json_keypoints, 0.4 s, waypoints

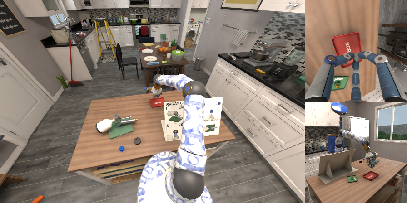R 714 -12 115, 37 0 -93, 73 -62 29, 15, tips 0 -14 145, 14 7 146, -15 7 146. Base. Head -10 45. Camera 20 137 745, 70 -12 -71, -17 -98 0
{"arm": {"points": [670.0, -11.6, 226.2, 701.4, -1.4, 109.5, 726.8, -22.9, 119.7], "thumb": [0.0, -13.6, 145.1], "index": [14.4, 7.3, 146.0], "middle": [-14.5, 7.5, 146.2]}, "base": [0.0, 0.0, 0.000], "head": [-0.174, 0.787]}

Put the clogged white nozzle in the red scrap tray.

{"arm": {"points": [682.3, -29.4, 185.1, 723.0, -23.3, 71.9, 731.9, -41.1, 76.0], "thumb": [0.0, -2.8, 139.9], "index": [-0.5, -0.9, 138.0], "middle": [-0.3, -0.6, 138.7]}, "base": [0.0, 0.2, 0.000]}
